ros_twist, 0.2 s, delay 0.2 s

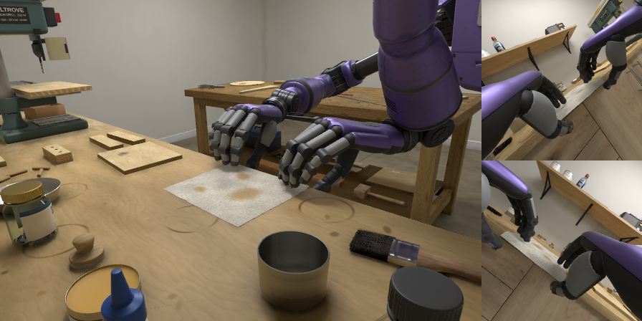R 791 -50 904, 39 55 -74, 42 61 67, 61, tips 26 38 218, 37 126 220, 7 126 219, -22 127 213, -48 130 191. L 647 84 899, 66 14 -74, -71 -19 -68, 61, tips 26 -38 218, 37 -125 220, 7 -126 219, -22 -127 213, -49 -130 191. Camera 777 794 1216, 1 -94 -34, -100 0 -4

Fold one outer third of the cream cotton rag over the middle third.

right_twist: {linear: {x: -0.001, y: -0.008, z: 0.018}, angular: {x: 0.00, y: 0.00, z: 0.00}}
right_gripper: {position: 0.050}
right_thumb: {thumb_x: 0.000, thumb_y: 0.000, thumb_z: 0.000}
right_index: {index_x: 0.000, index_y: -0.005, index_z: -0.003}
right_middle: {middle_x: 0.000, middle_y: -0.007, middle_z: 0.000}
right_ring: {ring_x: 0.000, ring_y: -0.012, ring_z: 0.000}
right_little: {little_x: 0.000, little_y: -0.011, little_z: 0.000}
left_twist: {linear: {x: -0.003, y: 0.000, z: 0.020}, angular: {x: 0.00, y: 0.00, z: 0.00}}
left_gripper: {position: 0.048}
left_thumb: {thumb_x: -0.002, thumb_y: -0.005, thumb_z: -0.002}
left_index: {index_x: -0.003, index_y: 0.017, index_z: -0.003}
left_middle: {middle_x: 0.000, middle_y: 0.008, middle_z: 0.000}
left_ring: {ring_x: 0.000, ring_y: 0.014, ring_z: 0.000}
left_little: {little_x: 0.000, little_y: 0.011, little_z: 0.000}
